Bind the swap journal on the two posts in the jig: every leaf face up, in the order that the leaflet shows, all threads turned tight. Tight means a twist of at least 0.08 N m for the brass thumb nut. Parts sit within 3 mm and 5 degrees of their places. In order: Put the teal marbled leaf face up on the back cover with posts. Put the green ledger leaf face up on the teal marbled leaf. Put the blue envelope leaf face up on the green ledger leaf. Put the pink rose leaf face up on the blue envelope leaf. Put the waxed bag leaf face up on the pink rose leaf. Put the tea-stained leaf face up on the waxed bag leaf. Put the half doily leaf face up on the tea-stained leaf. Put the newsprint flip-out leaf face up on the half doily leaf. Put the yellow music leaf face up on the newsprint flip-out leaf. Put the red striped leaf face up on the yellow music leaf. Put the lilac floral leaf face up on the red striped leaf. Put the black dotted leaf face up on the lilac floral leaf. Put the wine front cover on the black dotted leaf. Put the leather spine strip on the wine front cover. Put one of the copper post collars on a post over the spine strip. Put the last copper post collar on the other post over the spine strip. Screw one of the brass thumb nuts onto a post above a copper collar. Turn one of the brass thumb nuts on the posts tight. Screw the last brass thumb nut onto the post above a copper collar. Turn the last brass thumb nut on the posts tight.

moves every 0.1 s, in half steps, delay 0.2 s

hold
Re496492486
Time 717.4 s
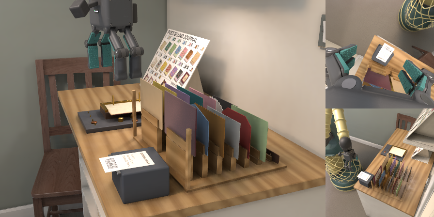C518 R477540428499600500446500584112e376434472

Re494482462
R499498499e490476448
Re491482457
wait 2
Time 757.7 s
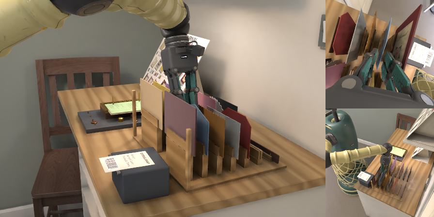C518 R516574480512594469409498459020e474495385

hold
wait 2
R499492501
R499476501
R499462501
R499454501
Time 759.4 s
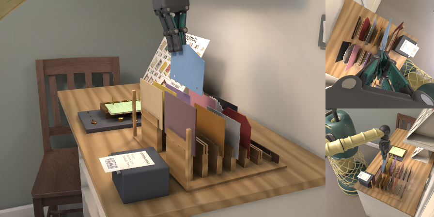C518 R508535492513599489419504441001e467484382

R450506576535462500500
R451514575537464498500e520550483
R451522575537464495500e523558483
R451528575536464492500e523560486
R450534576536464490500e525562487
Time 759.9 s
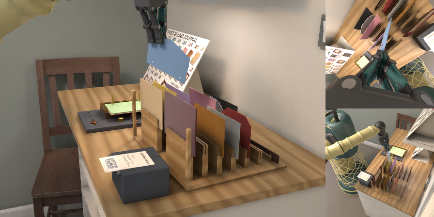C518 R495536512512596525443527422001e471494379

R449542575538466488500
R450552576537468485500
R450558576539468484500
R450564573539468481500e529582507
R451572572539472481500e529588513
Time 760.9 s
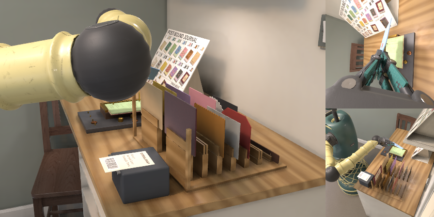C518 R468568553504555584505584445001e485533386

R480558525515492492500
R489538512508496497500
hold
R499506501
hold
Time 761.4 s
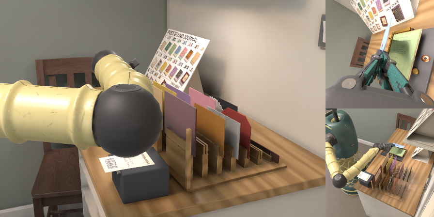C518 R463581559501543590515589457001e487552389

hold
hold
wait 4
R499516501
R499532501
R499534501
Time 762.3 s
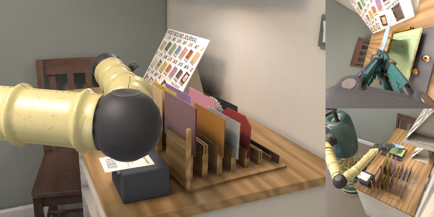C518 R463581559501543590515589457001e487553390

R500526500
R500526500
R500528500
R500528500
R499526499
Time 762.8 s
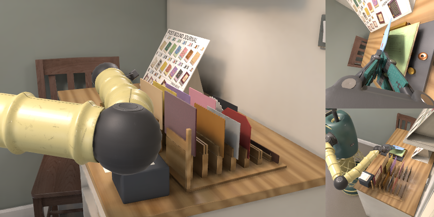C518 R463589559501543590515589457001e487560390

R499516501
hold
hold
hold
R499500499500498500510
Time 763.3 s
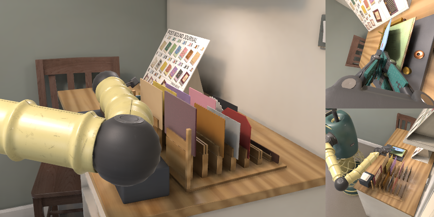C518 R463594559501543590515589457001e486563390

R500500500500498500507
hold
hold
R499492489
R497484468
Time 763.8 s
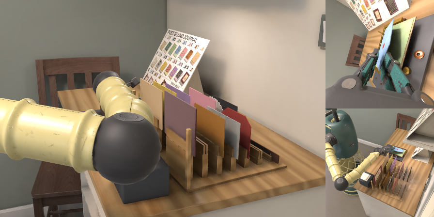C518 R463594559501543590515589457016e486562389

R499474448
R498466436497502500500
R501452442490506505506
R505430462481510512500
R513416480473516518509e497368503
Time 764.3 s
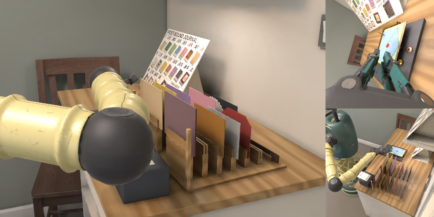C518 R463584545503547588511587453019e483553377

R517414493467520521500e497368527
R521416498463524523506e496374537
R528418499463526523500
R532428497464526522508
R541436497464528519500
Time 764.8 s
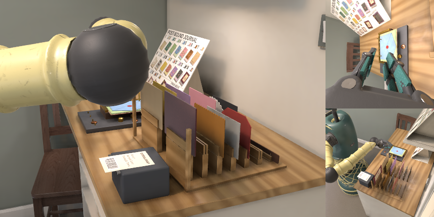C518 R469564543507570571487571431030e482520382

R548446495464528516508
R555454496465530515500
R562464494465532515510
R569474492465534512500
R576484493465534509510e492454566
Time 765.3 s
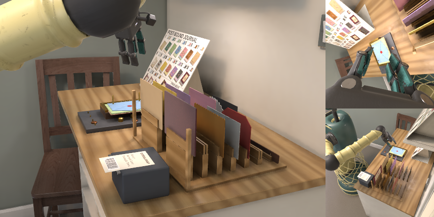C518 R483551541510590543458543420056e479500395

R585490493465534506500e492462571
R592500491466534505509e495470574
R599508489466536502500e496476580
R601516489466536499507
R601526489467534497500
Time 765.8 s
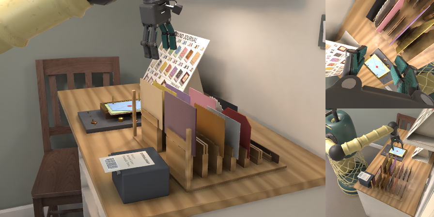C518 R506549538512599511432516429075e477491413

R603530491471532496504
R604534489473530494500
R599536489474526493503
R592536491474524493500
R575528495480520493500
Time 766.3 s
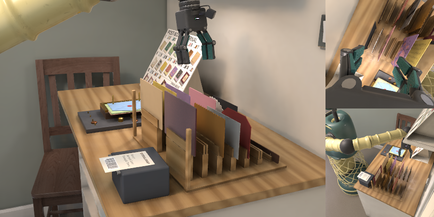C518 R535558535513597479414500450089e477493435

R555520496486514495500
R531512496491508495500
R513506498496504496500
hold
hold
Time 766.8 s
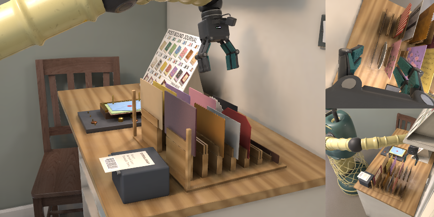C518 R545562533513594468409498458089e477498448

hold
hold
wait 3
R480502504500500500460
R456504506500500500460
R435508509500500500460e499488477
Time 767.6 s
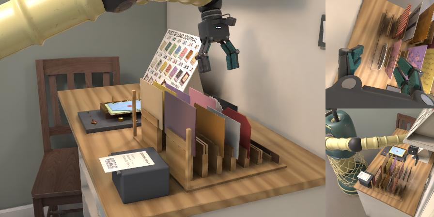C518 R545562534513594468409499458089e477498447

R425514508500500500460e500490476
R432532509501500501472
R448548507
R469558504
R487558502
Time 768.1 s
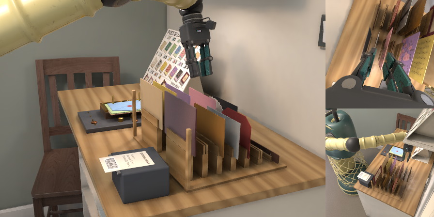C518 R528567536514594469409500458021e477496442

R496548502
R497534500
R499518501
R500506500
hold
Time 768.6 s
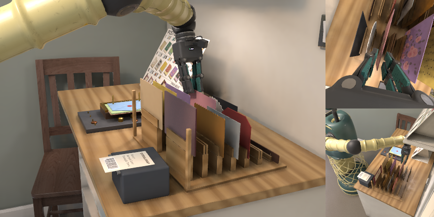C518 R525580536513594469409499458021e479500442

hold
hold
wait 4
R499500501500500500479
hold
hold
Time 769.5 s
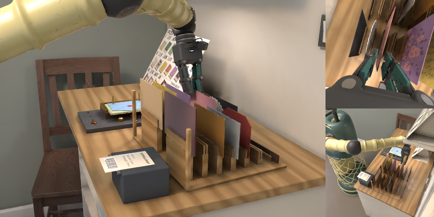C518 R525580536513594469409499458021e479500442

hold
R500498500
R500486500
R500470500
R500460500
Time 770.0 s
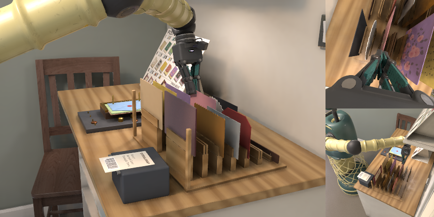C518 R525579536513594469409499458001e479500442

R500456500
R493444502503496500500
R482432505509488502500
R464444510520478505500
R451464515527470506500
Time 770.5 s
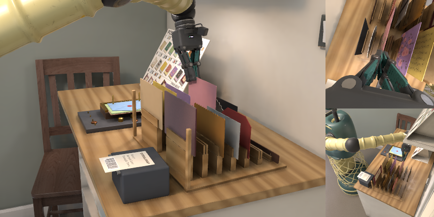C518 R524566537514595472411500455001e477493440

R447480517533466505500e512508422
R446484518533466505500e514518421
R446488518533466503500e513524426
R444492520534464501500
R443496518534464498500
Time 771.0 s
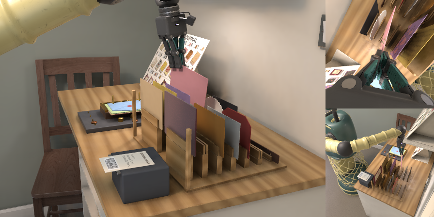C518 R510559541514599504428513432001e479494421

R444500517534464498500
R444504520534464495500
R446506518534466493500
R443512518535466491500
R443516518535466488500
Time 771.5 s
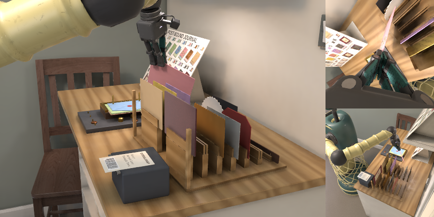C518 R494559547511591540456541420001e481503405

R446520518536468487500
R446524518535470485500
R444528520536472484500e511572461
R444530520536472481500e511576464
R443534518536474478500
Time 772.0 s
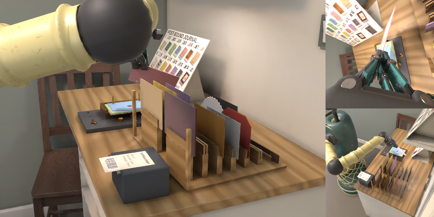C518 R480564551508574567482567428001e484518393

R444538517536474478500
R447546517534476480500
R453550514532480480500
R465548509523488486500
R479540505514492494500
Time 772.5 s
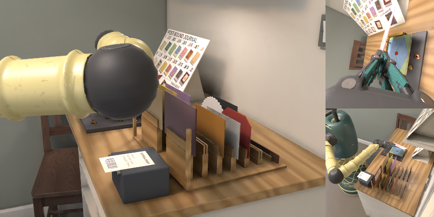C518 R466574555503549587511586451001e486539387

R490526505
hold
hold
hold
hold
hold
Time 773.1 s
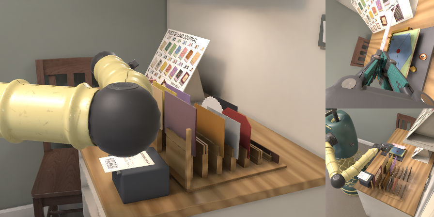C518 R463579556501544590515589457001e486549386

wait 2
R500500500
R499506499
R493520499
R490530499
R493530499501500499500
R496526499
R499526499
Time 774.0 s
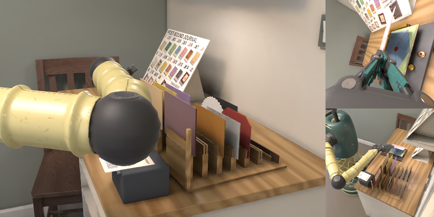C518 R462585556501543590515589457001e486554386

R500528500
R501528501
R500520500
R500510500
hold
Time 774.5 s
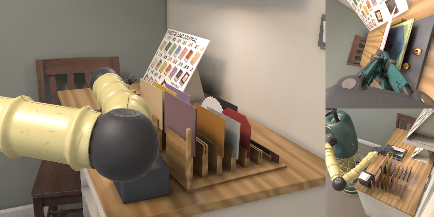C518 R462592556501543590515589457001e486560386

hold
hold
R499500501500500500510
R499500501500500500507
hold
hold
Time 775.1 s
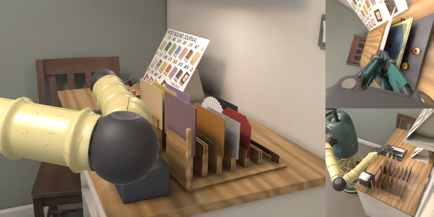C518 R461592556501543590515589457015e486561386

R500496492
R499486472
R499476450
R500466435499502501500
R505456435493504505505
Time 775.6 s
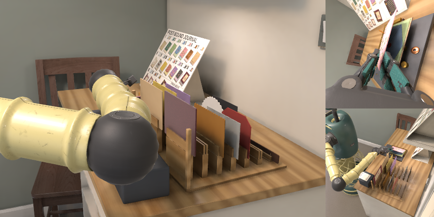C518 R461590552501543590515589457013e484558380

R516436447485508511500
R529420459475514515508e485366475
R538412467470518519500e483362492
R544408469467520521506e479368505
R548410468464522522500e479386508
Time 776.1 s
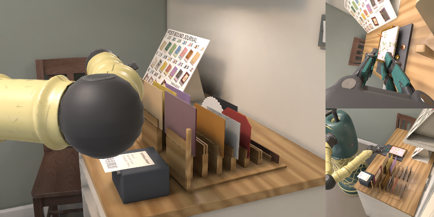C518 R466574537504554584504584445023e479531370

R552416466464526522507e481406515
R556424465463528520500
R559434462464528519509
R563444457464530516500
R568456454464532513509
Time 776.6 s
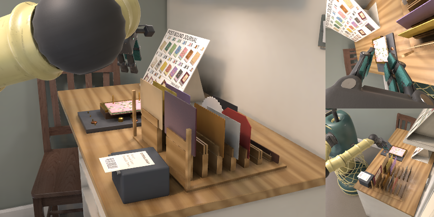C518 R480553527508579561475561425040e474506372

R573464452464532513500
R574476451465534512510
R578486449465534509500e493460534
R581496446465534506510e496466540
R586506443465536503500e498470541
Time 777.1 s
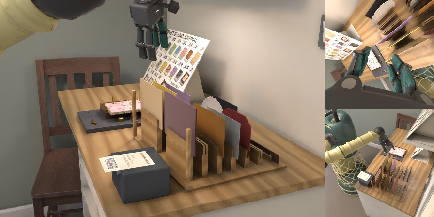C518 R499543514511595531446531422064e471492379

R588514442465536500507
R588524442466534499500
R588532442467534497505
R589538443470532494500
R585540445471530493503
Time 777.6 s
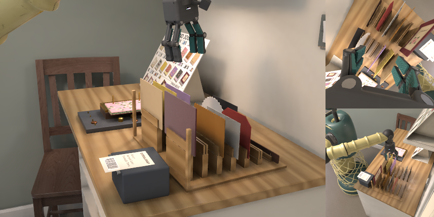C518 R522547499512599497423508436083e471487390

R578540449473526494500
R566536457476522494500e515512537
R548526468483516495500
R529516480488510495500
R512506492
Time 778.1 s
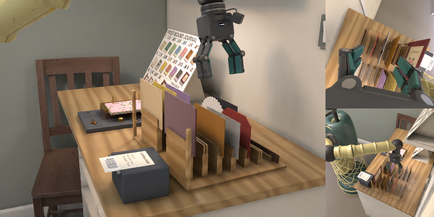C518 R542557486512595472410498456089e474489399

R503502500
hold
hold
hold
hold
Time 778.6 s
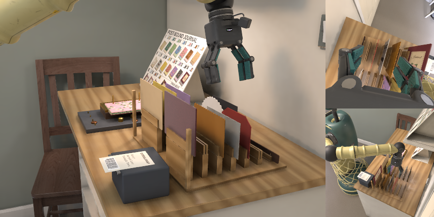C518 R545558484513594468409498458089e475489400

hold
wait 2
R479502502500502500460
R456506504500502500460
R432510503500500500460
R422518505500500500460
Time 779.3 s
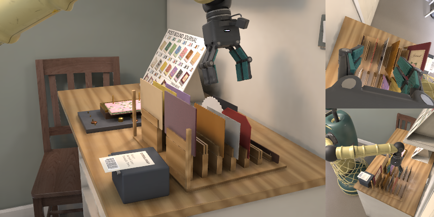C518 R540559484513594468409499459075e474488399

R435534503500500500471
R452552502
R475562501e512526492
R490560502
R497548500
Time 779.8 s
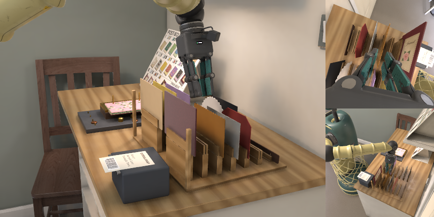C518 R526570485514594468409499459022e473489394

R499536501
R500518500
R500506500
hold
hold
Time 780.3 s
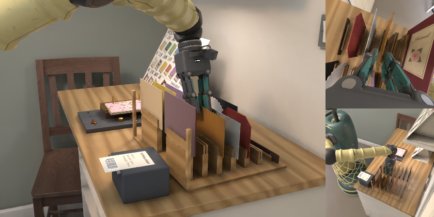C518 R525578485513594468409499459022e475492395

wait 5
R500500500500500500478
hold
hold
hold
hold
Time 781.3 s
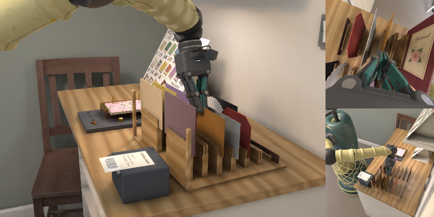C518 R525578485513594468409499459001e475492395

hold
R499492501
R499476501
R499462501
R500454500
R500442500
R497424503
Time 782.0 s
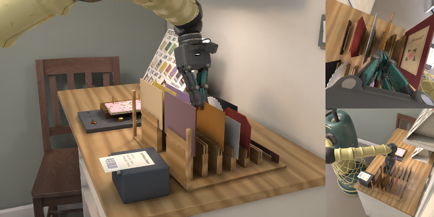C518 R525570485513594468409499459001e473489394

R492406509503496500500e481470494
R487394518507492501500
R479400527513486504500
R463414544522476506500
R449440559527470506500
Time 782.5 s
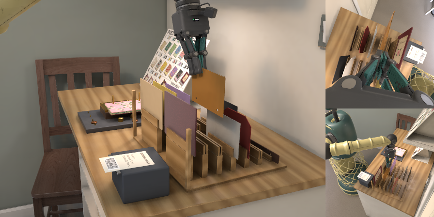C518 R523547488514596475412500453001e468481393

R445464567533466505500
R444484571534464504500e510530468
R443496572537462501500
R441504571537462498500
R441510571535462497500
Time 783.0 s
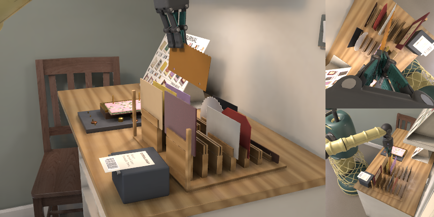C518 R509537506514599507430514430001e468484386

R441516571537464495500
R441524571536464492500
R441532571538464491500e525562482
R443538569538466488500e526568486
R443548569536468487500e526568492
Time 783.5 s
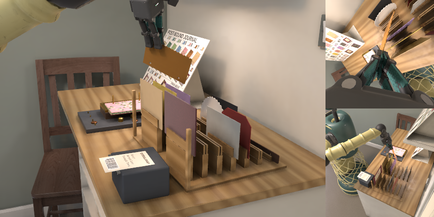C518 R493542525511590542457542420001e473495381

R441556571536468484500
R440560572537470483500
R441568571539470481500
R441574568539472478500e530586514
R444578565536476478500e532596521
